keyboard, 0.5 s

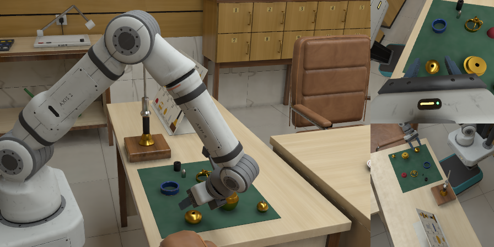R 30 586 901, -43 70 57, 80 0 60, 64. Camera 651, 0 37 93, 100 -1 0

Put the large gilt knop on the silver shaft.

> f5 s2
